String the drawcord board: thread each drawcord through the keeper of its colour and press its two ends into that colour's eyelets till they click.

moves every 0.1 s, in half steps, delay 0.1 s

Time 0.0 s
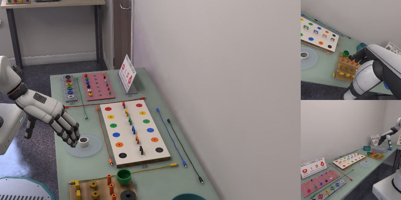C532 R421693490501600499600499498136t521485675i530648677m506649678r482650673l460647646e322601561

hold
Ri499500500m500497500
Ri497500500m500473498r500485502l500497502
Ri494500500m501438479r501441491l502469509
Ri493500499m502425446r502417458l509424494
Rm503448440r503433425l510416454
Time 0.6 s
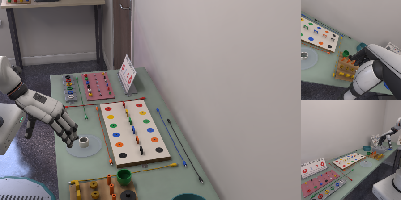C532 R421693490501600499600499498117t521484675i525648677m506597664r483604669l462623654e322601561

Rm502480460r502472437l506449436
Rr501496469l501488453
R500500500m500499491r501500493l500502480
Rr500500497l501500495
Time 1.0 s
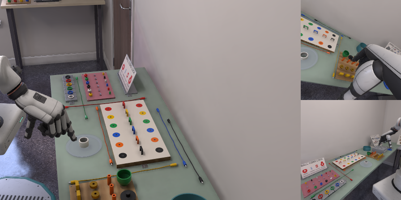C532 R421693490501600499600499498097t521484675i522643678m509562612r485557596l469554590e322601561

Rr500500498l501500497 B501498501
B502492503
B504483506
Rl500501499 B506475509
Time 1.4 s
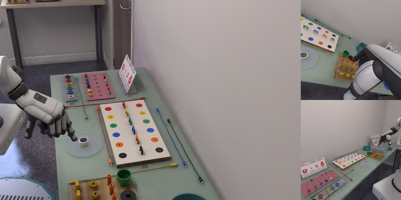C532 R422693490501600499600499498097t521484675i522643678m509562606r486557594l470555586e323601560

B508468511
B510461513
B512454516
R500500498 B513449519
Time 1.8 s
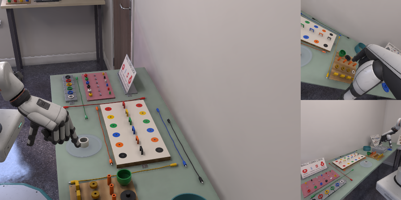C532 R428693478501600499600499502097t521484675i522643678m509562606r486557594l469555585e327601541

B515444520
B516439521
B517437522
B517435524
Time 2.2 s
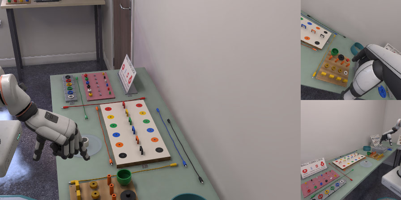C532 R438693462501600499600499508097t521484675i522643678m509562606r486557594l469555585e333601523

B518433525
B518433524
B518433523
B517436523
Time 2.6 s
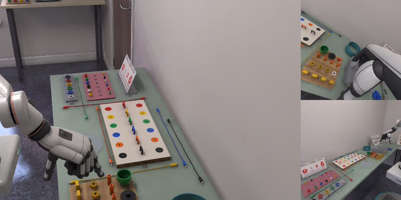C532 R454693440501600500599499516097t521484675i522643678m509562606r486557594l469555585e346601488

B516439522
B515443520
B514448519
B512453517
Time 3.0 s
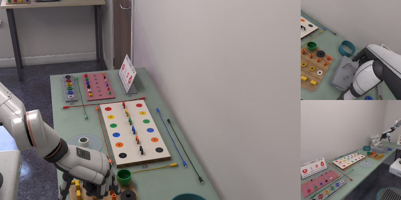C532 R468693423501600500597499522097t521484675i522643678m509562606r486557594l469555585e356601465

B510459515
B509466512
B507473510
B505481507
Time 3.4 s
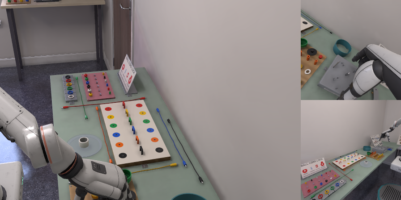C532 R478693412501600500596500526097t521484675i522643678m509562606r486557594l469555585e364601451

B502489504
hold
hold
hold
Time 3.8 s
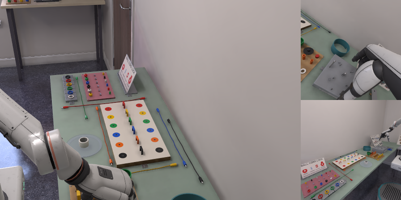C532 R480693410501600500596500527097t521484675i522643678m509562606r486557594l469555585e365601449

hold
hold
R506508523502504501500t500504501i500497500
R514518550504508501500t500510501i500492500
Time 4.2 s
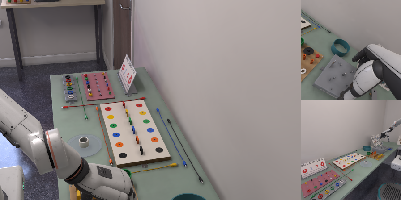C532 R480693410501600500596499527097t521484675i522643678m509562606r486557594l469555585e365601449

R520530579506512502500t500514501i500492499
R526536600508516500500t500513500i500494498
R528538609510518501500t500512500i500492499
R529534611511518499500t500512500i500488500
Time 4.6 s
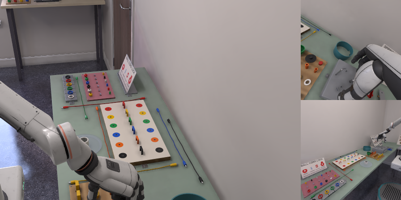C532 R485700430499600505599500517074t522501677i522631678m509562606r486557594l469555585e363601448

R529532611509518498500t500513500i500486500
R528528609509516498500t500511500i500487498
R524520589509512498500t500510499i499487490
R517512570507510498500t500509494i501487482
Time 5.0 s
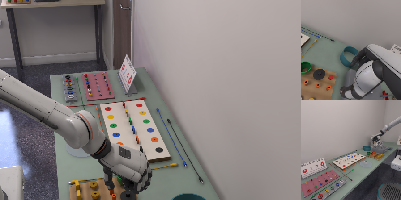C532 R492707453499599511600501504050t522516677i522613676m509562606r486557594l469555585e366601446

R514508558505508497500t500510486i502489482
R514508557505508497500t500508485i502490490
R516508557507508498500t500503491i501491497
R516508559507506498500t502506491i501496500
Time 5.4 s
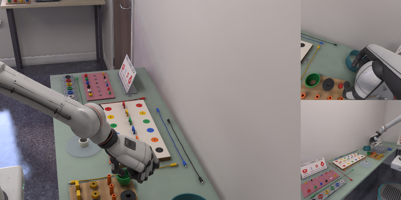C532 R496709467501599515600500498029t522529662i524597657m509562606r486557594l469555585e370601446

R516508559504506499500t502511494i500497500
R514506557504506499500t500502500i501497499m500500499l501500499
R514506557505508497500t500508499i502488495m500500496r500501497l501500497
R513508554505508497500t500499498i500499500m500501500r500501500l501500500
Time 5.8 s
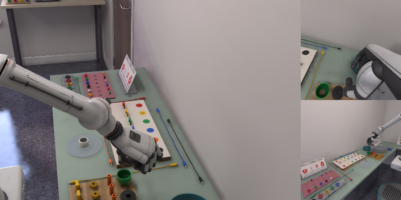C532 R499711480501598518600500493020t523535657i525592656m509561605r486557594l470555584e376602447

R514508557504506499500m500500502r500500501l500500501
R514506557504506499500t501502499
R514506557504508499500
R514508557505508497500
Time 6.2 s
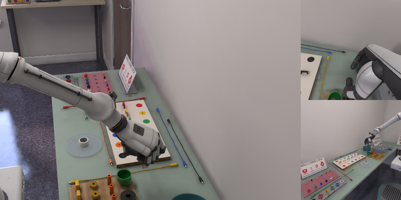C532 R503713493503598521599500487017t524538655i525592657m509561606r486557594l469556585e382602450

R514508557505508497500
R516508559506508500500
R523510578507510498500
R526514602507512498500
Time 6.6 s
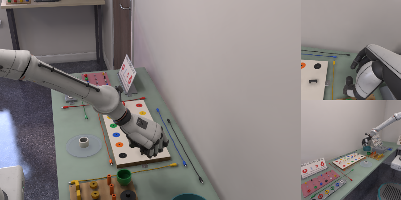C532 R506715504504597523598500482015t524541655i525592657m509561606r486557594l469556585e387603454

R528516615507514496500
R531514614509514497500
R531514614509514497500
R531514612509514497500
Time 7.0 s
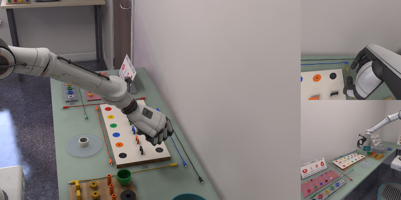C532 R514719532509595528595500470015t524541655i525592657m509561606r486557594l469556585e401611469

R529516611507514496500
R529520611508514494500
R530528609508514494500
R528536602508514494500
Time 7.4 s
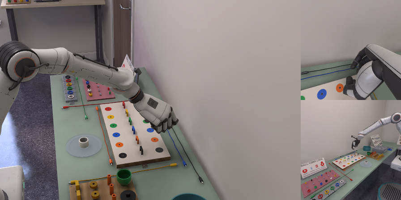C532 R520723557514594532592500460015t524541655i525592657m509561606r486557594l469556585e411622485

R527546598510512495500
R524556593509512497500
R525566589507512496500
R525570585506512493500
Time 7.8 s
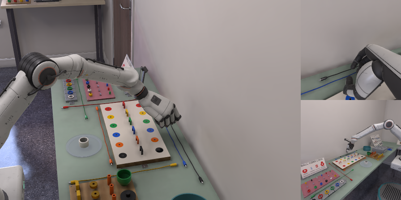C532 R527735580519592535587501451015t524541655i525592657m509561606r486557594l469556585e419641501

R519560568506510493500
R511540547506506495500
R506518521
R503502503502500499500
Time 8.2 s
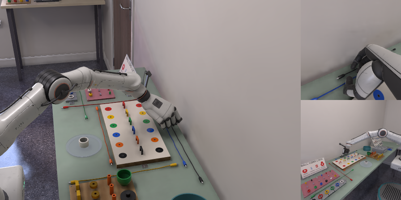C532 R530747594524590536584500446015t524541655i525592657m509561606r486557594l469556585e422657510

hold
hold
hold
R499498498
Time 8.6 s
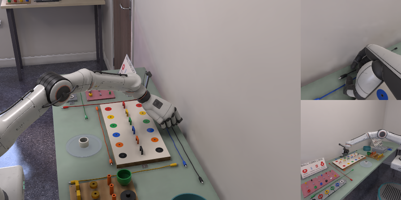C532 R531747594524590537584500445015t524541655i525592657m509561606r486557594l469556585e422657509

hold
hold
R499496498
R499494498
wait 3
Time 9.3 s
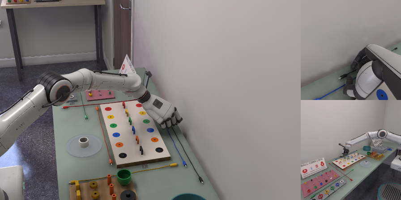C532 R531746594524590537584500446015t524541655i525592657m509561606r486557594l469556585e422657509

R505508497t500502500i500499500
R511518497t501506498i501495498m500500498r500500498l501500498
R512526495t500503500i500498500m500501500r500501500l501500500
R507524496t500503499i500496499m500500499r500500499l500500499
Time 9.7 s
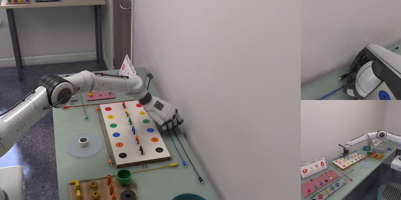C532 R533750594524590537584500446009t525545654i525589656m509561604r486557593l470556584e424661510

R503518497t500509497i501491496m500500496r500501497l500501497
R501512496t500499500i500499500m500500501r500500501l500500501
Rt500497502
Rt499494503
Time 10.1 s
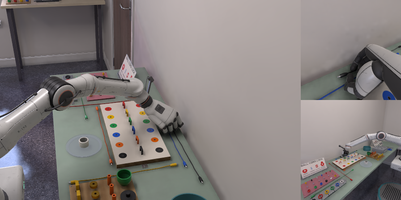C532 R534753593524590537584500446005t525547653i525587655m509561605r486557593l470556584e424662510

Rt499495503i499503502
Rt499495503i499503502
Rt499495503
Rt498495503
hold
R499508498501500502500t498495502i499502501
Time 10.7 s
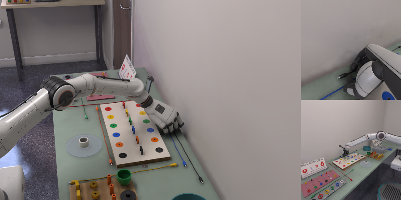C532 R534752593524590537584500446009t525545654i525589656m509561605r486557594l469556585e424662510

R499506498504500507500
R499504496506500508500
R499504498505500506500t499496502i499502502
hold
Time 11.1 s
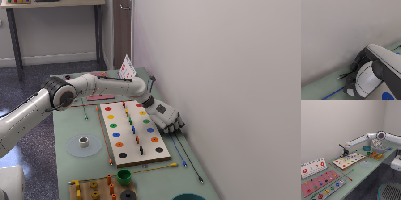C532 R534752593521589540584505446011t524543655i525589656m509562605r486557594l469556585e425662509

Ri499503502
Rt500499501
Rt500505500i500497501
Rt500506499i500495500
Ri501495500
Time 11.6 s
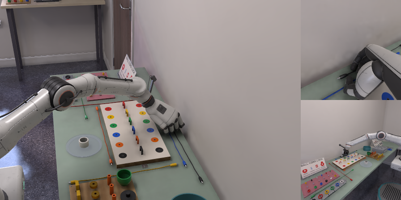C532 R534752593520589540584506446010t524544656i525588657m509562605r486557594l469556585e425662509

Rt501504499i501495500
Ri500495500
Rt500503500i500496501
Rt500503500i500496501
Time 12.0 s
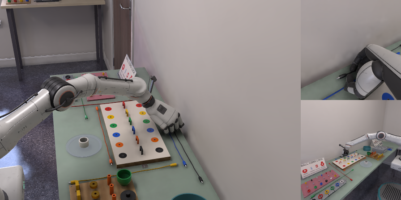C532 R534752593520589540584506446001t525549655i526581656m509561605r486557594l469556585e425662509

Rt500504500i501496501
Rt500504499i500495500
Rt500504500i500495500
Rt500504500i500495500
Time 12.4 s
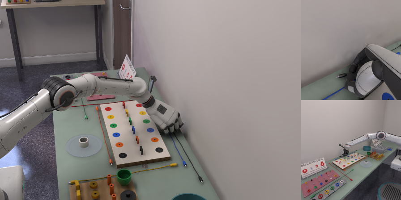C532 R534752593520589540584506446000t525554655i526576656m509561605r486557594l469556585e425662509

Rt500504500
Rt500505499i501495499
hold
Rt499501499i500498499
